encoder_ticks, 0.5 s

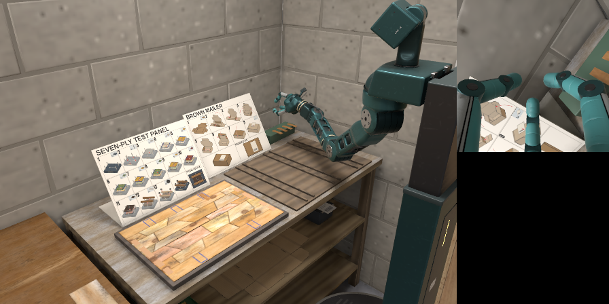R joints 33 41 66 -81 26 -94, 747 -312 204, 93 -14 -34, -35 -2 -94, 34, tips 0 -25 152, 22 12 152, -22 13 153. Torso joints 569. Base. Camera -427 1156 867, 65 -62 -44, -70 -71 -3
2427,2519,2803,1127,2345,979,34,0,-25,152,22,12,152,-22,13,153,569,0,0,2048

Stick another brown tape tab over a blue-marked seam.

2498,2564,2641,1025,2500,1074,34,0,-24,152,21,13,152,-22,13,153,569,0,0,2048
